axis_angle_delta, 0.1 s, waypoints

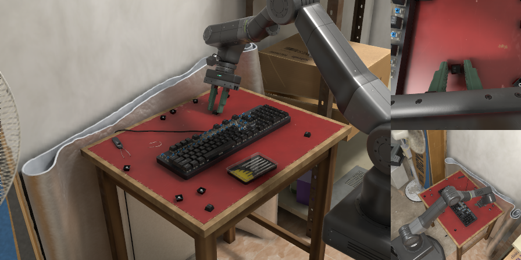R 693 -66 19, -8 47 -88, 98 18 1, 27. Base. Camera -246 918 710, 63 -60 -49, -71 -71 -5

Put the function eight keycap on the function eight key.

rotation: 0.92 -0.29 0.28 0.1; gripper: 1.4
base: 0.0 0.0 0.0
